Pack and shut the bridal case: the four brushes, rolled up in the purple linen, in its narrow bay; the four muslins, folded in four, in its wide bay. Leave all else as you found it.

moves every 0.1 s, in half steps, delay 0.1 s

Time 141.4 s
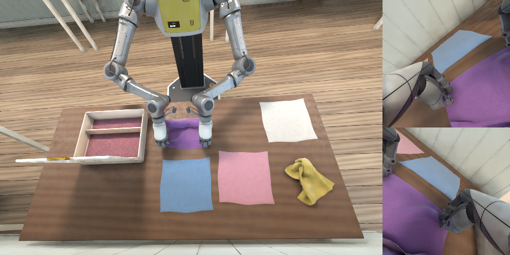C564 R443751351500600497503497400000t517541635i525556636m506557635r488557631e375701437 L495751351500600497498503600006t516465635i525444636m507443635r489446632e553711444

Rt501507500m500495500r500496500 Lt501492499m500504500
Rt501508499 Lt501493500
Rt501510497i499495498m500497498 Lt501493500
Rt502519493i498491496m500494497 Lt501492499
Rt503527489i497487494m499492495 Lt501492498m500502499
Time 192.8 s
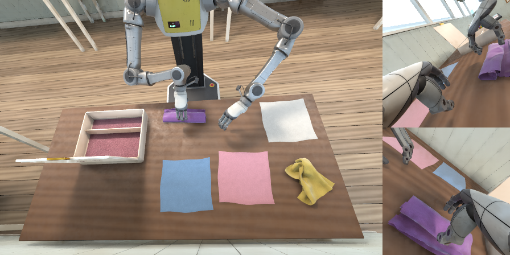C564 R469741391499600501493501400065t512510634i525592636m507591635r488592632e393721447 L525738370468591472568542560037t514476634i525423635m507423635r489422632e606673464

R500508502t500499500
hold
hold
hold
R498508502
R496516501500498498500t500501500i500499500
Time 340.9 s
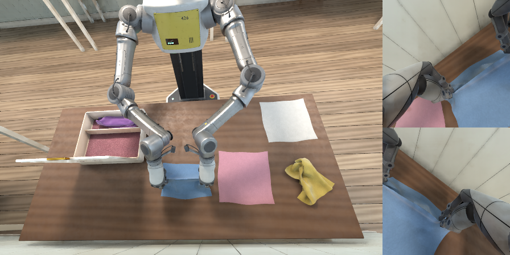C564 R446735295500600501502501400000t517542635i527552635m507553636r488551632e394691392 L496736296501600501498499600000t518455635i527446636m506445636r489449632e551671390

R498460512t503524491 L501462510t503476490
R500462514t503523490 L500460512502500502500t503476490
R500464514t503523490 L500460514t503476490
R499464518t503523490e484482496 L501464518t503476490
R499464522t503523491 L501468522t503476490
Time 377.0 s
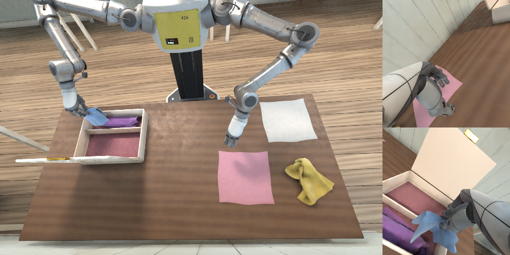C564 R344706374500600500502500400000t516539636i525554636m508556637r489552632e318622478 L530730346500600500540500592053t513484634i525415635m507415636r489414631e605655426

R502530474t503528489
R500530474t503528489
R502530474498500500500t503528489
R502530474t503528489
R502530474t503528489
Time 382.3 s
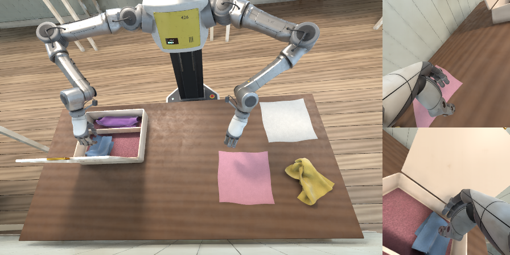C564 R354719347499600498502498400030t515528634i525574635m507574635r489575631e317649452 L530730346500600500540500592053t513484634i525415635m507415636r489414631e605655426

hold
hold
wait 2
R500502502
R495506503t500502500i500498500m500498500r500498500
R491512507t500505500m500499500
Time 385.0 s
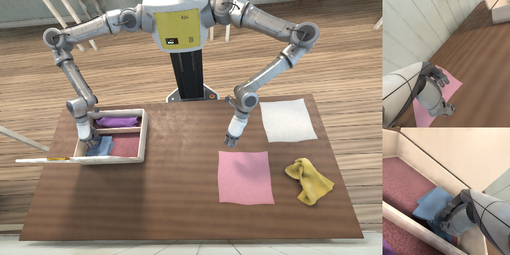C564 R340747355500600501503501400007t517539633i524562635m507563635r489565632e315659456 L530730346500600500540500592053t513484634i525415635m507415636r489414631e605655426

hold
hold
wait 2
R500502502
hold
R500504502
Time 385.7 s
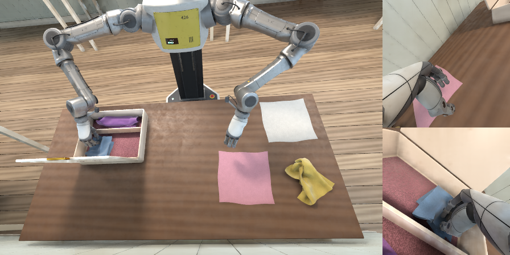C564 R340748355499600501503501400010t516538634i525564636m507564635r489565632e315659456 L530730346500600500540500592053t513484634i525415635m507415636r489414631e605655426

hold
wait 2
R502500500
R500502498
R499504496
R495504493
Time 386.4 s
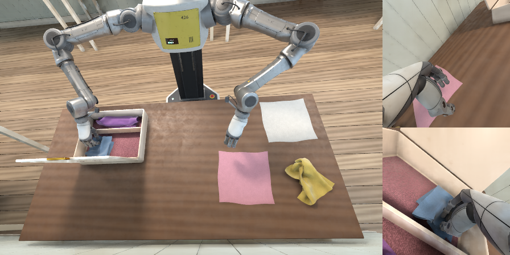C564 R340748355499600501503501400010t516538634i525564636m507564635r489565632e316660456 L530730346500600500540500592053t513484634i525415635m507415636r489414631e605655426

R493504489
R493502489498502500500
R495502489
R496502487
R494502487
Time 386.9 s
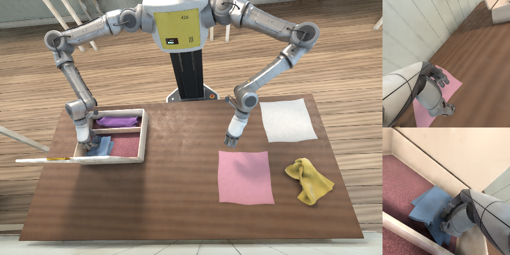C564 R338749351500600501502501400011t516537634i525564636m507564635r489565632e316662453 L530730346500600500540500592053t513484634i525415635m507415636r489414631e605655426

R493502489t500499501
R495502491
R497500494i500501500
hold
R500502500
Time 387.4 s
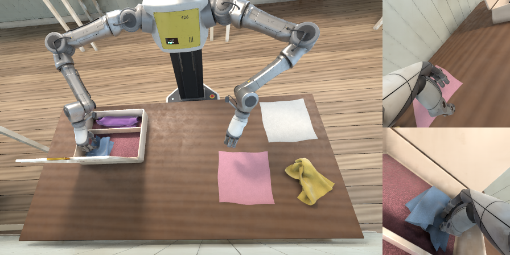C564 R337749348500600501502501400012t516536635i525564635m507564635r489565632e317662452 L530730346500600500540500592053t513484634i525415635m507415636r489414631e605655426

Rt500501499
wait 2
Rt500501500
R500500502i499501500m500501500
R502496502
R502490502t500499500i500503500m500503501r500502500
R502480502t500498500m500502500
R503472505t500497500m500502500
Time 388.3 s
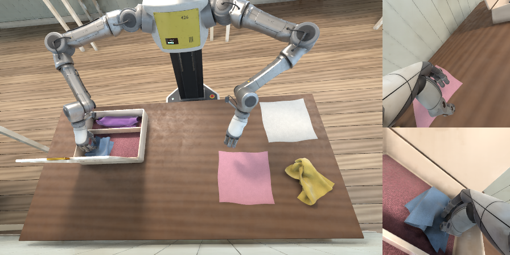C564 R337748348500600501502501400012t516537634i524565635m507565635r489566632e317661452 L530730346500600500540500592053t513484634i525415635m507415636r489414631e605655426

R507464507t499496500i500503500m500503500r500503500
R513458508500500498500t500498500i500501500m500502500r500502500
R519456509t499496500i500504500m500505500r500505500
R527458510t500498500i500502500m500502500r500502500
R533458511t499495500i500505500m500504500r500504500
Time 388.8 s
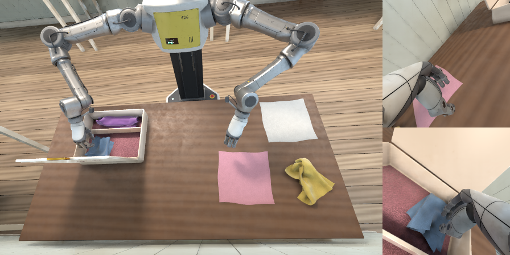C564 R341737350500600500502500400022t515532634i525570635m507570635r489571632e316654455 L530730346500600500540500592053t513484634i525415635m507415636r489414631e605655426

R535460511t500498500i500501500m500501500r500501500
R539462511t499496500i500504500m500504500r500504500
R543460512t500499500i500501500m500502500r500501500
R547460513t499496500i500505500m500505500r500504500
R550466515t500499500i500501500m500501500r500501500
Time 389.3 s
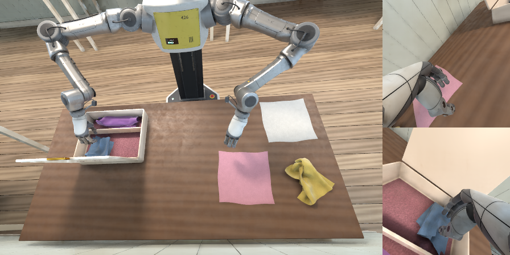C564 R351725353500600500502500400030t515528634i525574635m507574635r489574632e316649456 L530730346500600500540500592053t513484634i525415635m507415636r489414631e605655426

R557470514t499496500i500504500m500504500r500504500
R561474513t500498500i500501500m500501500r500501500
R565480513t499495500i500504500m500504500r500505500
R565486513t500499500i500501500m500501500r500501500
R565486511t499496500i500504500m500504500r500504500e508508473
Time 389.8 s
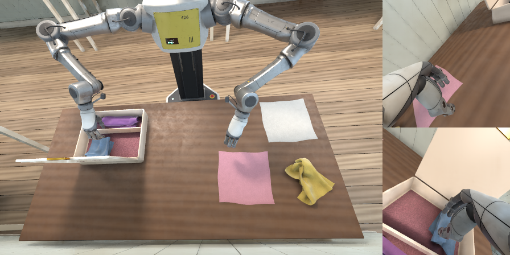C564 R367718356500600500502500400039t514523634i525578635m507579635r489579632e316650452 L530730346500600500540500592053t513484634i525415635m507415636r489414631e605655426

R559486510t500499500i500501500m500501500r500501500
R551490511t499496500i500504500m500504500r500504500
R539492507t500499500i500501500m500501500r500501500
R525494506t499496500i500504500m500504500r500504500
R514498504t499496500i500504500m500504500r500504500
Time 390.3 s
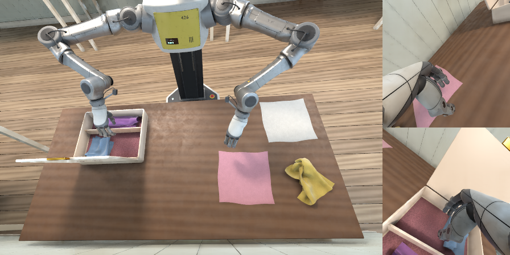C564 R381715358500600500502500400046t514520634i525582635m507582635r489582632e318652447 L530730346500600500540500592053t513484634i525415635m507415636r489414631e605655426

R508500503
hold
hold
hold
B501506500
B503519500
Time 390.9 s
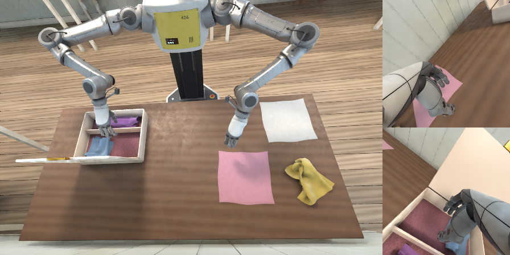C564 R382714358501600501502501400054t513516634i525586635m507586635r489586632e318653446 L530730346500600500540500592053t513484634i525415635m507415636r489414631e605655426

B504534500
B505544500
B506546500
B505539499
B504525499
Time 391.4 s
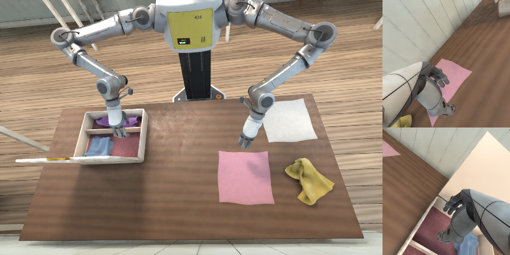C564 R404714356500600501502501400054t513516634i525586635m507586635r489586632e341653444 L551730344500600500540500592053t513484634i525415635m507415636r489414631e627655423

hold
hold
hold
hold
hold
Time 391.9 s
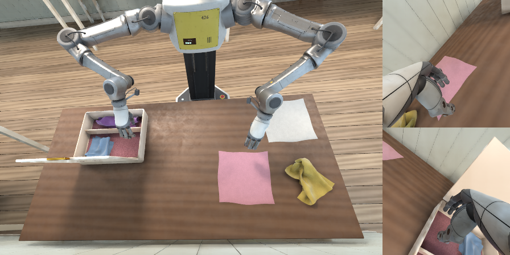C564 R406715355501600501502501400054t513516634i525586635m507586635r489586632e343653444 L554730344500600500540500592053t513484634i525415635m507415636r489414631e629655423

hold
hold
R506502501 L500500500
R516502498 L505500495500498500500
R531502492 L508502487500496500500
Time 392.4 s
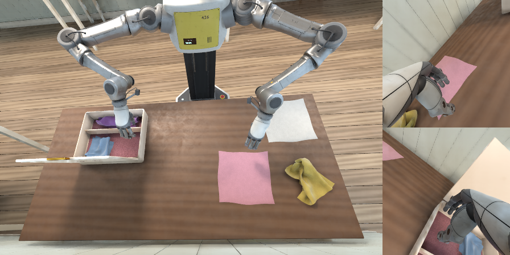C564 R408715355501600501502501400054t513516634i525586635m507586635r489586632e343654442 L554730343500600500540500592053t513484634i525415635m507415636r489414631e629655423

R544502488 L510502483500496500500
R559504484 L511502479500494500500
R571504482 L513502478500494500500
R578504479 L513502476500494500500
R578504479 L513502476498492500500
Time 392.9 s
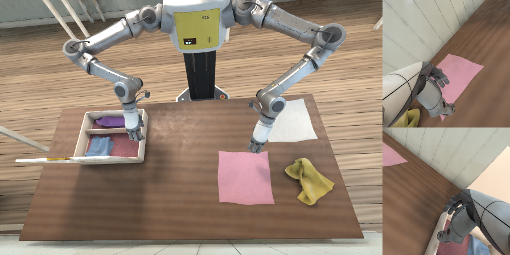C564 R423715350501600501502501400054t513516634i525586635m507586635r489586632e351663427 L557730337500600500535500594053t513484634i525415635m507415636r489414631e627655420

R578506479 L513502476498492500500
R580504479e554526435 L513502476500494500500
R580504479e557524437 L513500478500494500500
R580504479e561524440 L513500478498494500500
R578508479e562522444 L513502476498494500500
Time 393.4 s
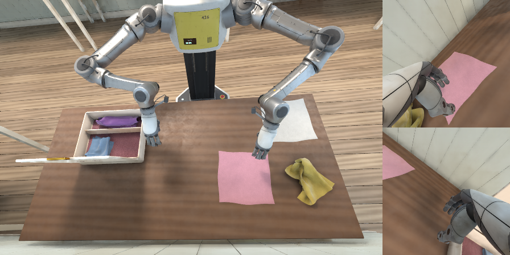C564 R444716344500600501502501400054t513516634i525586635m507586635r489586632e366671410 L561730330500600500529500596053t513484634i525415635m507415636r489414631e626656418

R578508475 L512502475500492500500
R575510472498500500500 L512502475500492500500
R573514470 L512504475500492500500
R571516466 L512504475500492500500
R570520463498502500500 L512504475498492498500
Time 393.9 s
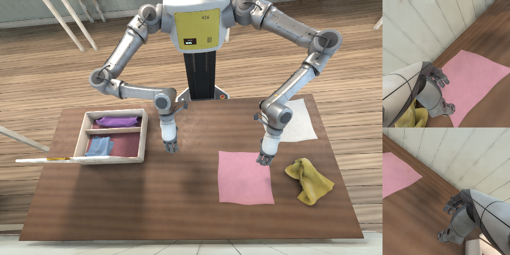C564 R465719335500600501501501400054t513516634i525586635m507586635r489586632e385677397 L564731323499600501522500597053t513484634i525415635m507415636r489414631e623657415

R570520463e574510464 L510506475498492498500
R570520463 L507506477500492500500
R570520463498502500500 L509506477500492500500
R569520465 L508506475498492500500e484502484
R570520463 L508508475500492500500
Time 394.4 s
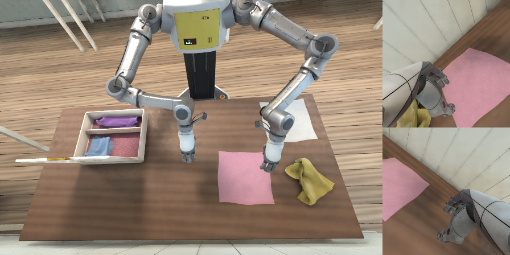C564 R485725325500600501500501400054t513516634i525586635m507586635r489586632e406680388 L567733316500600501515499599053t513484634i525415635m507415636r489414631e619659411

R568520463498502500500 L508508475500492500500
R568520463 L507508477500492500500
R570520463e582498489 L507508477498492498500
R568520463498502498500 L505510477498492498500
R566522463 L505514477500492500500
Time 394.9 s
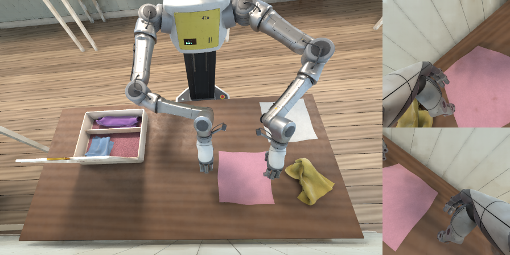C564 R503730315499600501499501400054t513516634i525586635m507586635r489586632e425680384 L569735309500600501508499600053t513484634i525415635m507415636r489414631e616660408

R564530464 L505516478500494500500
R557536468498502500500 L502518482498496500500
R544536474 L502520488
R531534482 L499520494
R516528490 L499516496
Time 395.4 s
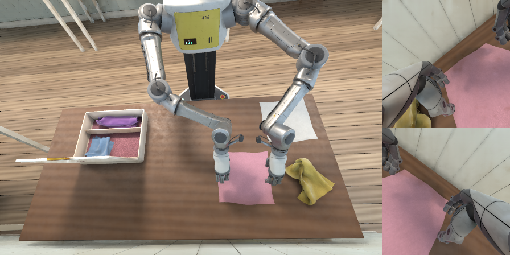C564 R520739305499600502497502400054t513516634i525586635m507586635r489586632e452682386 L571740303500600501503499600053t513484634i525415635m507415636r489414631e611665404

R507518495 L498510498
R500510498
R500504500
L498500502
hold
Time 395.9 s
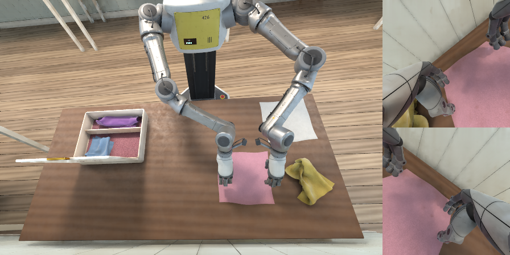C564 R522742303500600501497501400054t513516634i525586635m507586635r489586632e455683387 L571742302500600501503499600053t513484634i525415635m507415636r489414631e610666404

hold
R495504503 L500504502
R495510503 L499510504
R495518505 L497518504
R497524508 L497524504500498500500
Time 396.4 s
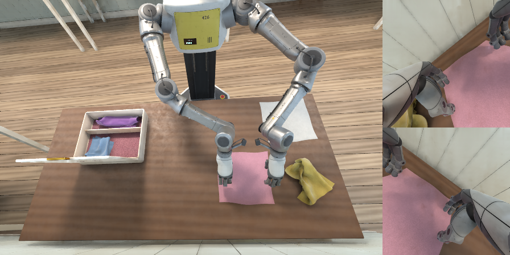C564 R522744304500600501497501400054t513516634i525586635m507586635r489586632e455684388 L571744302500600500503500600053t513484634i525415635m507415636r489414631e610667404

R495526505 L497526506
R495524505498498500500 L497526506
R495520505e496506501 L497520504
R495514505 L497514504
R497506504
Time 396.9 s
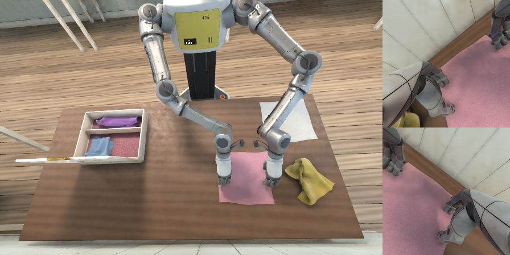C564 R521750305500600500498500400054t513516634i525586635m507586635r489586632e454686388 L570750303500600501502499600053t513484634i525415635m507415636r489414631e609671404

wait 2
L500500502
R498500502
L500502502
R498502502
R498504502 L498504502
L498504502
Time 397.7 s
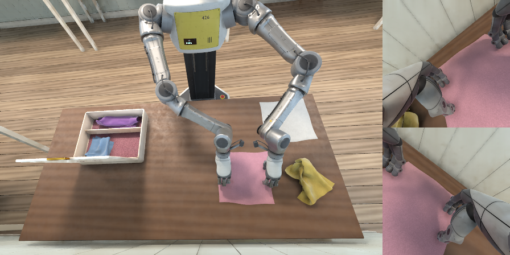C564 R521750305500600500498500400054t513516634i525586635m507586635r489586632e454687389 L571751303500600501502499600053t513484634i525415635m507415636r489414631e609672404

R498502502 L498504502
R498502502
hold
R500502502 Lm500499500
hold
hold
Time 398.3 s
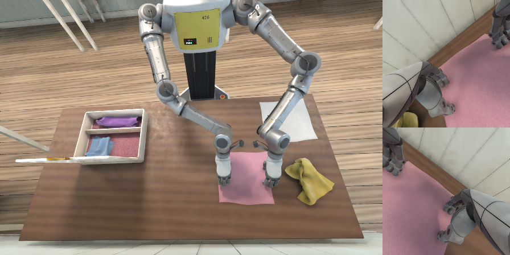C564 R521751305500600500498500400054t513516634i525586635m507586635r489586632e455687389 L571751303500600500502500600053t513484634i525415635m506415635r489414631e609672404

Rt501504500i500498500m500498500r500498500 Lt500498500i500502500m500501500r500502500
R498502502t501507500i500495500m500495500r500495500 Lt501495500i500505500m500504500r500505500
Lr500505500
Rt501505500i500495500m500495500r500495500 Lt501496500i500505500m500504500r500505500
Rt501505500i500495500m500495500r500494500 L500504502502500498500t501496500i500505500m500504500r500505500
Ri500495500m500495500r500494500 Li500505500m500504500r500505500
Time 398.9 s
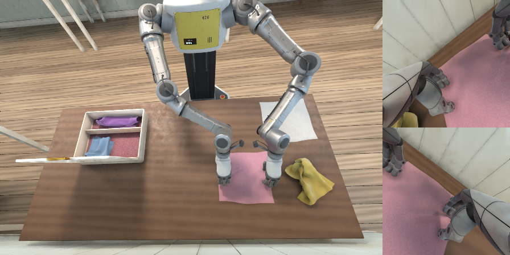C564 R521751305500600500498500400043t514522634i525581636m507581635r489581632e454687389 L570751303500600500502500600044t514479634i525419635m506419635r489419631e609672404

Rt501505500i500495500m500495500r500494500 Lt501497500i500505500m500504500r500505500
Rt501505500i500495500m500495500r500494500 L499504504t501497500i500505500m500504500r500505500
Rt501505500i500495500m500495500r500494500 Lt501496500i500505500m500504500r500505500
Rt501505500i500494500m500495500r500494500 Li500505500m500504500r500505500
R498504502t501506500i500494500m500495500r500494500 Lt501496500i500505500m500504500r500505500
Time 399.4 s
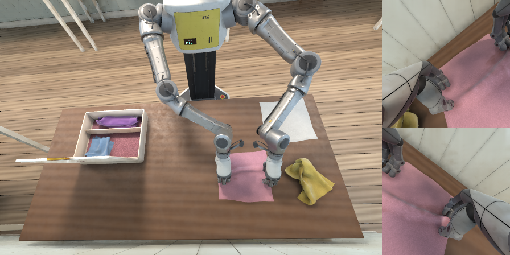C564 R521751305500600500498500400028t515529635i525573636m507573635r489571632e454687389 L571751303500600501502499600032t515474634i525426635m506425635r489428631e608672404

Ri500494500m500495500r500494500 Li500505500m500504500r500505500
Rt501506500i500494500m500495500r500494500 Lt501496500i500505500m500504500r500505500
Rt501506500i500494500m500495500r500494500 Lt501496500i500505500m500504500r500505500
R498502502t501506500i500494500m500495500r500494499 Li500505500m500504500r500505500
Rt501507500i500494500m500495500r500494499 Lt501496500i500505500m500504500r500505500
